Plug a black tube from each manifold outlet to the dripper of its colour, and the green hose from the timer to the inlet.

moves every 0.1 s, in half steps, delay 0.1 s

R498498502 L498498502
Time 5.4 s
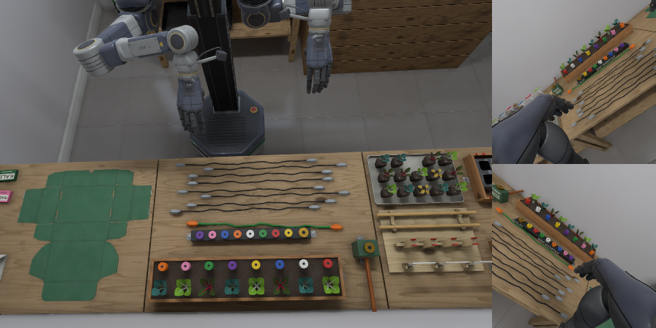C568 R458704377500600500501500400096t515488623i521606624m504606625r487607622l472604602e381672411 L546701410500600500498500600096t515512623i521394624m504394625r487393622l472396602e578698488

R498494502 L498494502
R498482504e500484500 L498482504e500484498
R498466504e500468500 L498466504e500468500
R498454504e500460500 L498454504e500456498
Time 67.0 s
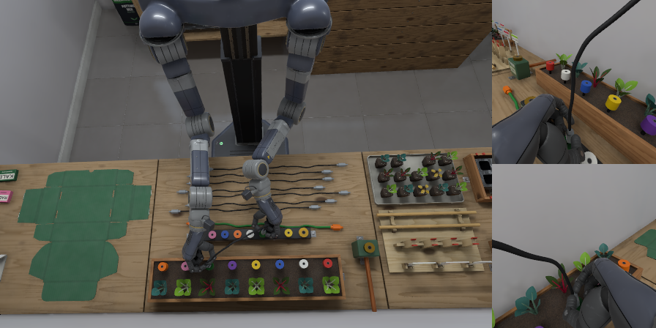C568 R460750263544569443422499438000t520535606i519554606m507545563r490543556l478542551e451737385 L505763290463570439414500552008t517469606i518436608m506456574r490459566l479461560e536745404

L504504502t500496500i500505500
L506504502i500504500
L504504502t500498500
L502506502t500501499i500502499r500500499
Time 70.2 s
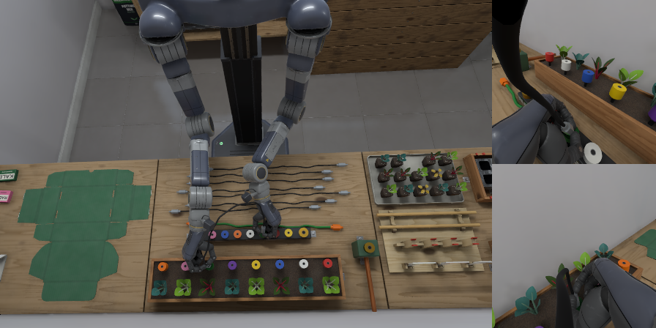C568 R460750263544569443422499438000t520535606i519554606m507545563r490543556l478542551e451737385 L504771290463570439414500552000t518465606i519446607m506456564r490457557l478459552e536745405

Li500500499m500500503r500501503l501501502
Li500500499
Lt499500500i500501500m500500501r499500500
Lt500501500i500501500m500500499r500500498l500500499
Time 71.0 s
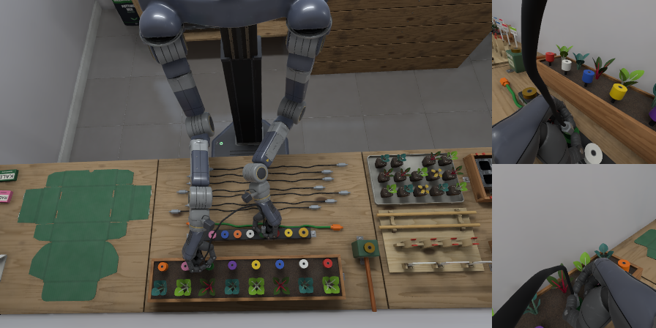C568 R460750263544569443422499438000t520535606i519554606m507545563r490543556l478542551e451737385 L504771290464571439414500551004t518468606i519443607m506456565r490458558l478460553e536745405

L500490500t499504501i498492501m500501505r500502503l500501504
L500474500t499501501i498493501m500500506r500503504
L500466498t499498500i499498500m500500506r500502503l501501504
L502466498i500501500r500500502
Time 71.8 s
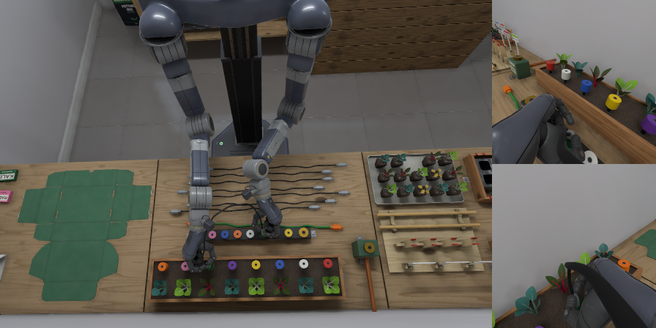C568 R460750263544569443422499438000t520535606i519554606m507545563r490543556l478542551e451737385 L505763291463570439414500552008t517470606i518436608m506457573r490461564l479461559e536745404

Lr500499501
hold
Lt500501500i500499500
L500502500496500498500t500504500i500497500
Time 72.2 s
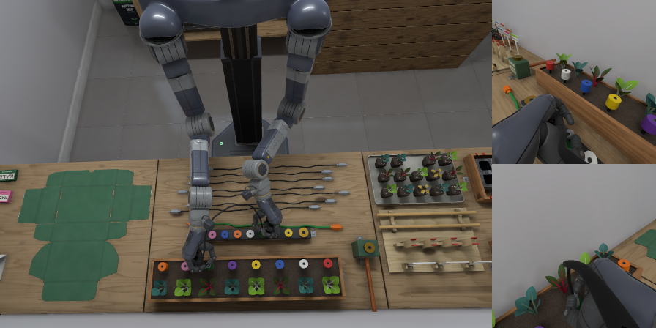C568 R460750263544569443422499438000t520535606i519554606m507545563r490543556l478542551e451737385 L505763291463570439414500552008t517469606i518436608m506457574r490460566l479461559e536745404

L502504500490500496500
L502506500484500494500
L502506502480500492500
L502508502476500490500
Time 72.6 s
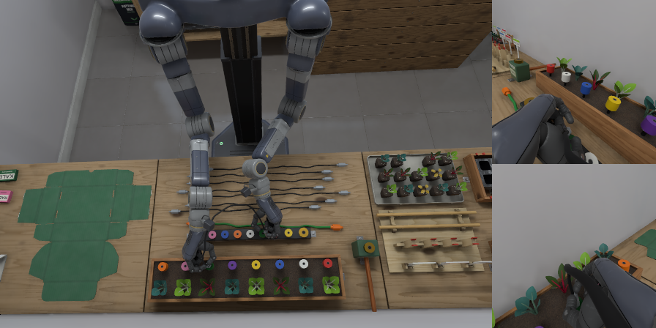C568 R460750263544569443422499438000t520535606i519554606m507545563r490543556l478542551e451737385 L505763290466566433414508551013t517473606i518433608m506456574r490460566l479461559e536746406

L502508502472500490500
L502508502472502490500
L502508502476502490500
L504506502480500492500
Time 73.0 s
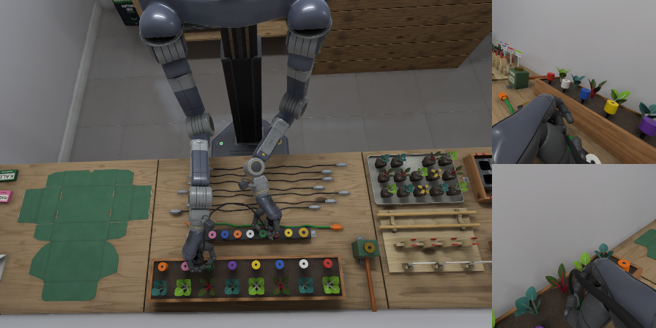C568 R460750263544569443422499438000t520535606i519554606m507545563r490543556l478542551e451737385 L506765291471553420416526548013t517473606i518433608m506456574r490460566l479461559e538747411

L502504500484500494500
L500504500490500496500
hold
hold
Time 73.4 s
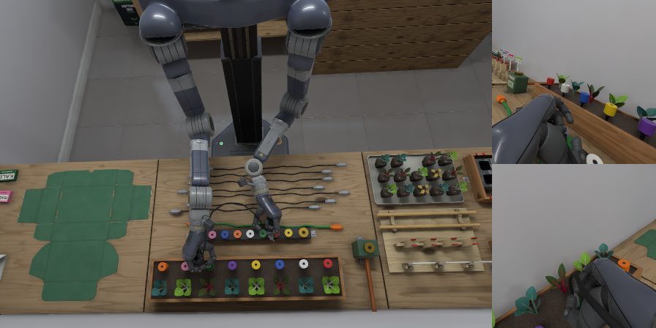C568 R460750263544569443422499438000t520535606i519554606m507545563r490543556l478542551e451737385 L506765291472547416417533546013t517473606i518433608m506456574r490460566l479461559e539747412

R504528502
R502518502t497504499i500498500m500500501r500500501l500500501
R502508502t497500500i499503501m500499505r500499502l500500503
R502504502t497496501i499509502m500498508r500498506l501498507
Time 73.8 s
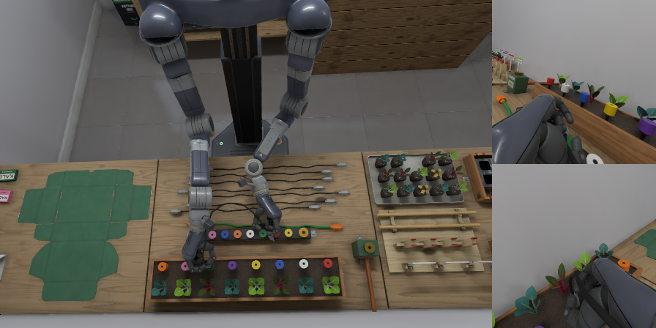C568 R460750263544570444422499438000t520535606i519554606m507544564r490543557l478542552e451737384 L506765291472547416417533546013t517473606i518433608m506456574r490460566l479461559e539747412

R500498502t497494501i498510502m500499510r500499504l501498506
R500492502500500498500t498493502i499510502 L500498502
R502484502496500496500t498494501i499504500m500500502r500500502l500499502
R502478498494500496500i500501500m499501501
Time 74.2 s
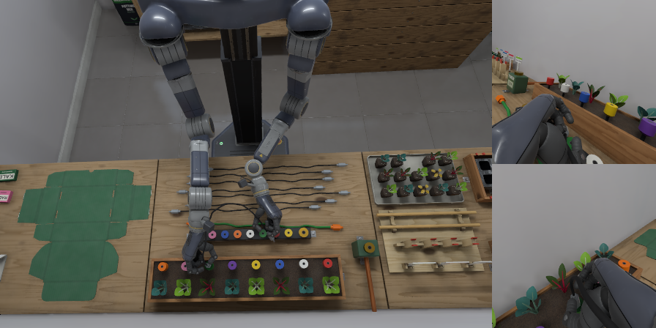C568 R461749263545570444422501438010t518529607i518565608m507543574r490541562l479540558e451736384 L506765290472548416417533546013t517473606i518433608m506456574r490460566l479461559e539747412

R504476496494500498500t500501500i500499500r500500502
R506478492496500498500r500500502l500500501
R510484490
R510490490r500500502
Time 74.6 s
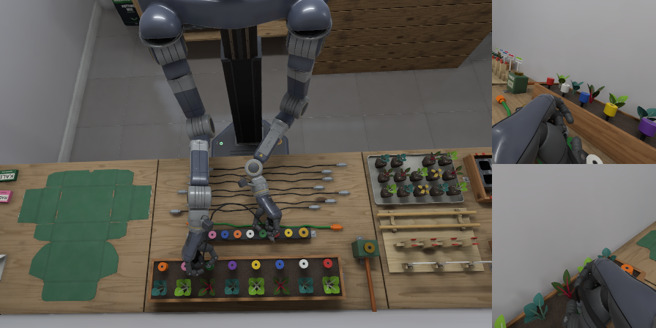C568 R462744261546567442422500438011t517529607i518565608m506544574r490541565l478539560e452735382 L506765291472548416417533546013t517473606i518433608m506456574r490460566l479461559e539747412

R508492492r500499501
Rr500499501
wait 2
Rm501500500
hold
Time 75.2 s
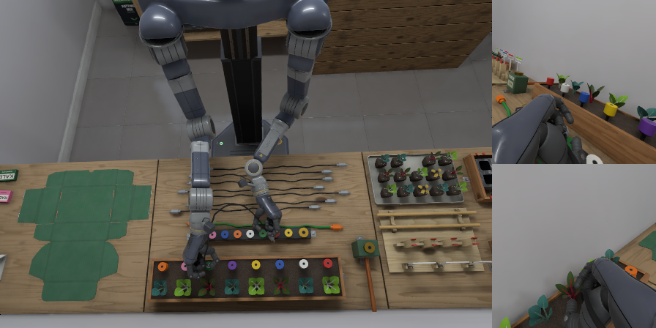C568 R463744260546567442422500438010t517530607i518565608m507544574r490540566l478539560e452734381 L506765291472548416417533546013t517473606i518433608m506456574r490460566l479461559e539747412

R502498502
hold
Rm499500500
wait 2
Rt500505500i500495500 Lt499507500i499493500
hold
Ri501495500
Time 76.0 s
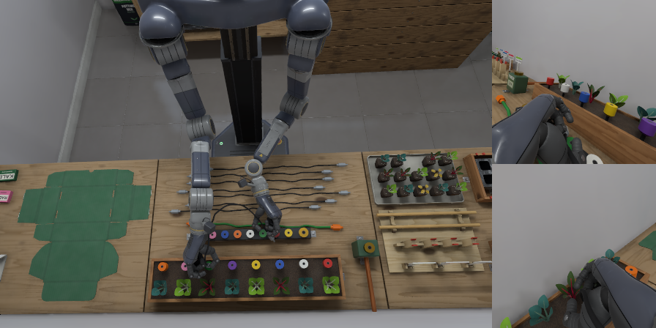C568 R463744260546567442422500438005t517533607i518562608m506543574r490540566l478539560e452734381 L506765291472548416417533546021t517478606i517428608m506456574r490460566l479461559e539747412

R500498504i501494500
hold
Rt500501500
Rt500502500
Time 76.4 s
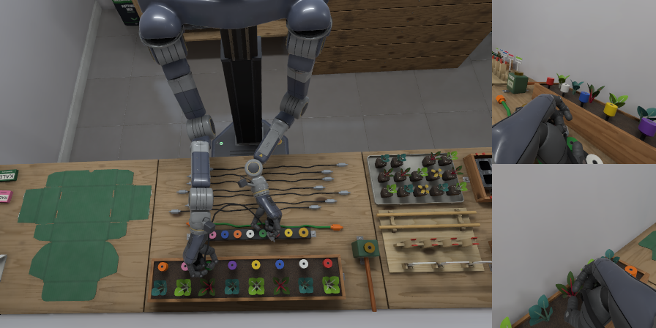C568 R463743260546567442422500438000t517535607i519556608m506544574r490540566l478539560e452734381 L506765291472548416417533546024t516480606i517426608m506456574r490460566l479461559e539747412

Rt500503500
R500498502t500501498i500496498l500500499
Rt500501500i500500499l501500500
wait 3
Rm501500500
R504488506498500500500
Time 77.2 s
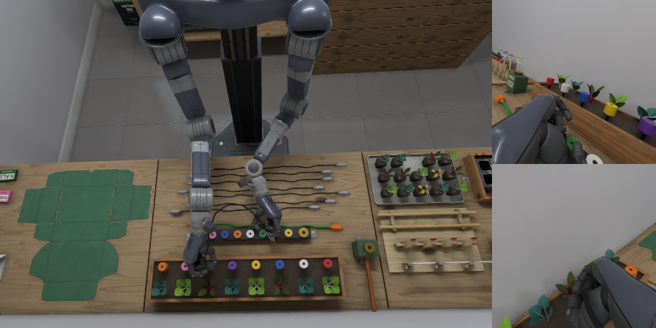C568 R463743260546567442422500438000t517537607i519556607m506544574r490540566l479539560e452734381 L506765291472548416417533546024t516480606i517426608m506456574r490460566l479461559e539747412

R510470512498498498500
R518458516498498498500
R522454518498498498500
R524454518
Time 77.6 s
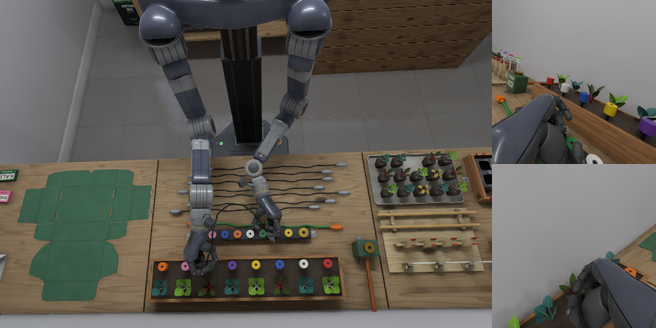C568 R466737262547566442422500437000t517537607i519556607m507544574r490540566l479539560e453734382 L506765290472548416417533546024t516480606i517426608m506456574r490460566l479461559e539747412

R526454518498498500500m499500500
R526454518498496500500
R526456520
R528456520500498498500
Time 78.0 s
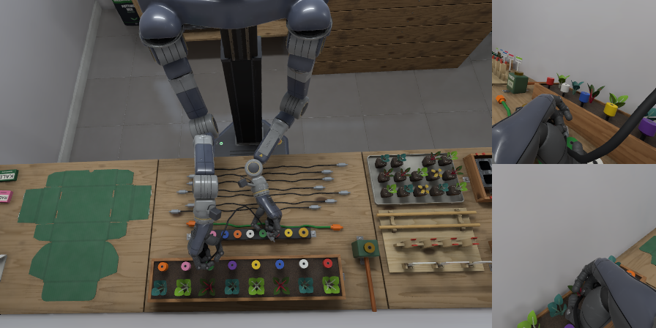C568 R472727266549565442424500435000t517537607i519556607m506544574r490540566l479539560e456733381 L506766290472548416417533546024t516480606i517426608m506456574r490460566l479461559e539747412

R528458520500496498500t500501499
R530458520
R530458518498498500500
R530460518498498500500
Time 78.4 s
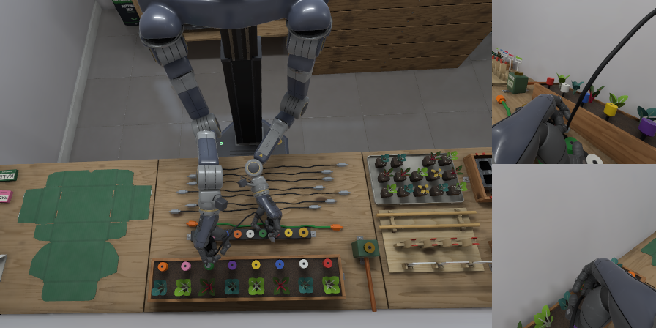C568 R477719269551565443425500434000t517538606i519556607m506544574r490540566l479539560e458732380 L506765291472548416417533546024t516480606i517426608m506456574r490460566l479461559e539747412

R530462518500496500500
R520470514
R510486508
hold
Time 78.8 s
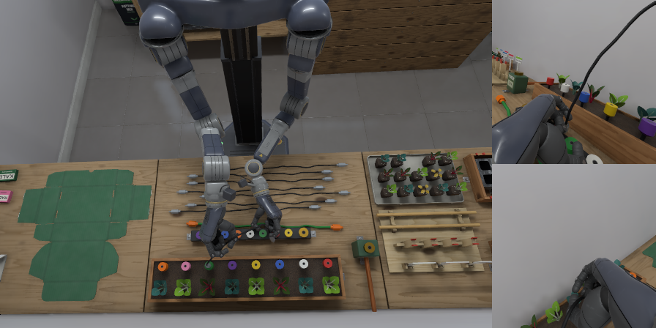C568 R483712273552564443426500433000t517538606i519556607m506544574r490540566l479539560e461730379 L506765290472548416417533546024t516480606i517426608m506456574r490460566l479461559e539747412

Rt501499500
R500496504t501499501 Li500500499
hold
hold
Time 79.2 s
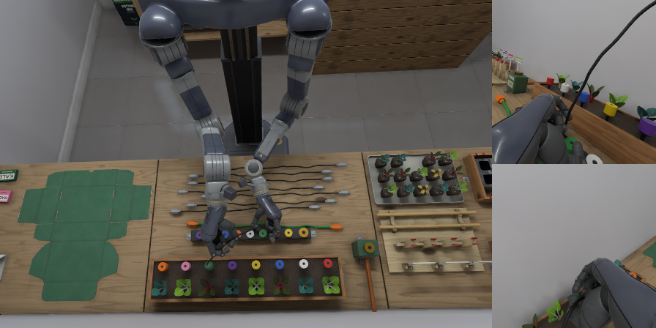C568 R483711273552564443426500433000t517538606i519556607m506544574r490540566l479539560e461730379 L506765290472548416417533546024t516480606i517426607m506456574r490460566l479461559e539747412

L500496506
hold
Rt502499500
hold
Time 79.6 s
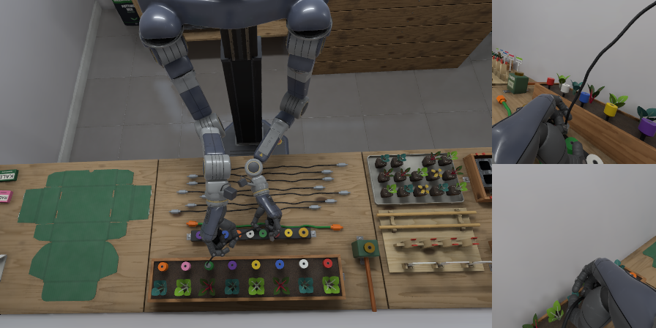C568 R483711273552564444426500432000t517538607i519556607m506544574r490540566l479539560e461730379 L506765291472548417417533546024t516480606i517426607m506456574r490460566l479461559e539747412

hold
hold
Rt500500499
hold
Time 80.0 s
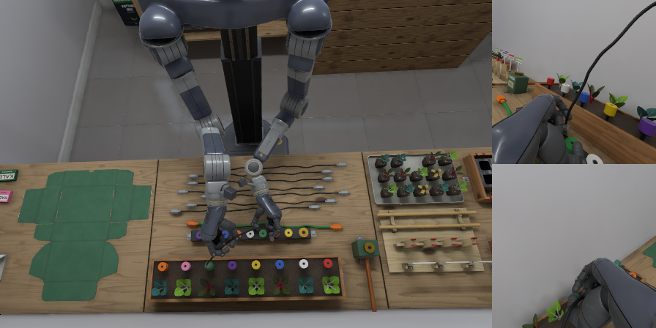C568 R483712273552564444426500433000t519537607i519556607m506544574r490540566l479539560e461730379 L506765291472548417417533546024t516480606i517426607m506456574r490460566l479461559e539747412

L504498504502500502500t500499500
L506494506504500502500t501492498i501507498m500500499r500500499l500500499
L510492510506502502500t500497500i500503501m500500501r500500501l501500500
R500494504t499500500 L512490512508504502500t501494499i501506499m500500499r500499500
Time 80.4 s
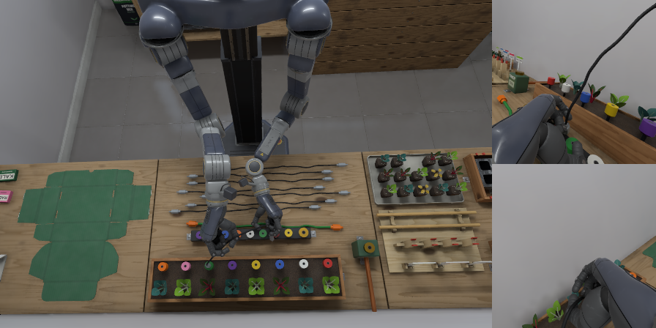C568 R483712273552564444426500433000t518537606i519556607m506544574r490540566l479539560e461730379 L506765291472549417417531546021t516478606i517427607m506456574r490460565l479461559e539747413

R500490504 L512488512510504504500t501486496i502512495m500500497r500499498l500499498
R498488504 L512488512512504504500t500501500i500503500m499500500r499500500l499500500
R498488504 L514486512512504504500i499496502m500500501r500500501l500500501
R498488504t501500501 L516484512514504504500
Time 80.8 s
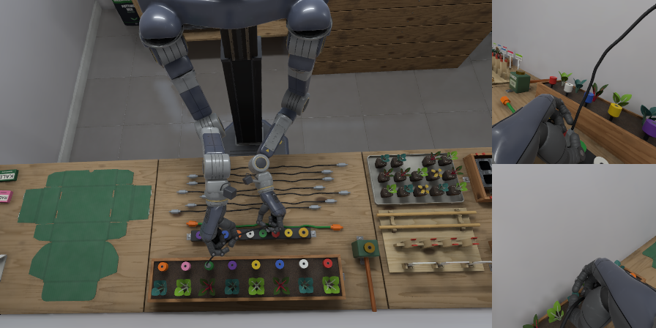C568 R483710273552564444426500433000t517538606i519556607m506544574r490540566l479539560e461729378 L509763294468554422418525551005t517467604i518438604m506457572r490459564l479460558e540747417

R500486506 L516484512516506506500t500504501r500500501
R500486506 L514482512516506506500t500501501
R500486506 L512482512514506504500
R500484506 L512484510514506504500
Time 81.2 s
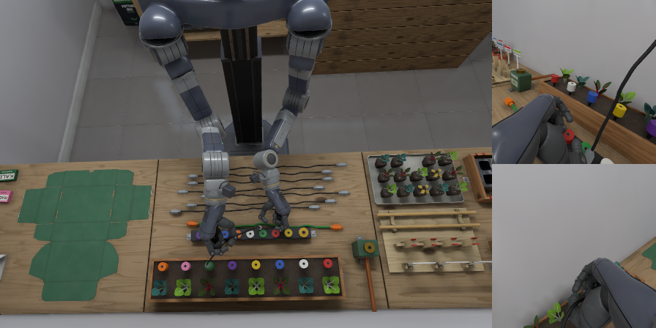C568 R483708273552564444426500433000t517538607i519556607m506544574r490540566l479539560e462728377 L512759297462562431419515557017t517476606i517430607m506456574r490460566l479461560e541747419

R500484504 L512486508514506504500
R500486504 L510486506514504504500
R500488506 L508488506512504504500
R500488506t502499499 L506488506510504504500
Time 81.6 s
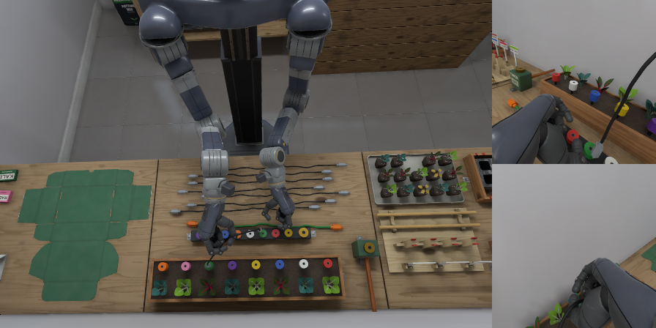C568 R483705274552564443426500432000t517538607i519556607m506544574r490540566l479539560e462727377 L515757298458567439421506561017t517476607i517430607m506456574r490460566l479461560e541747418

R500490506 L504490506508502502500
R500492504 L504492504506502502500
R500492504 L502496504504502502500
hold
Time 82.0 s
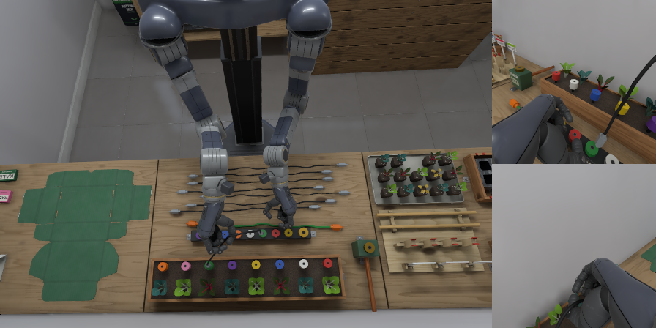C568 R482704274552564443426500432000t517538606i519556607m506544574r490540566l479539560e462727376 L516755299455570444423501563017t517476607i517430607m506456574r490460566l479461560e541747416

hold
Rt502498500
Rt501498500
hold
